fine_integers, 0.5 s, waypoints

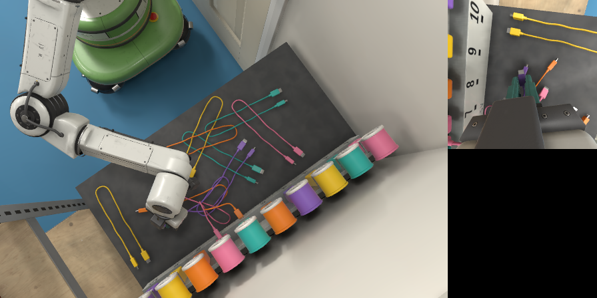R 861 -224 67, 18 -30 -94, -94 -34 -7, 15. Base. Camera 876 -49 1124, -8 6 -100, 58 81 0
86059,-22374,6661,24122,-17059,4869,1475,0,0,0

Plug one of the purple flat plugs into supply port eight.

85941,-21705,6461,26993,-12220,5702,0,5,0,0
